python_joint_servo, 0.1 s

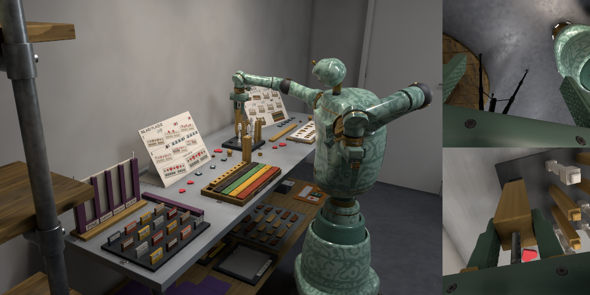R joints 112 63 -96 58 -130 120 74, 525 -565 198, 0 -1 -100, -86 51 0, 36. L joints 53 147 -56 117 153 -92 5, 176 563 275, 0 1 -100, 0 -100 -1, 110. Torso joints 279. Base. Camera 584 1799 839, 2 -94 -35, -100 -2 0
right.servo_j([1.955, 1.107, -1.675, 1.018, -2.262, 2.096, 1.293])
right.gripper.move(0.036)
left.servo_j([0.930, 2.573, -0.976, 2.042, 2.670, -1.602, 0.081])
left.gripper.move(0.110)
torso.move(0.279)
base.move(0.000, 0.000, 0.000)

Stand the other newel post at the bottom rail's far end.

right.servo_j([1.990, 1.102, -1.690, 1.016, -2.275, 2.129, 1.249])
right.gripper.move(0.026)
left.servo_j([0.931, 2.573, -0.977, 2.041, 2.669, -1.602, 0.080])
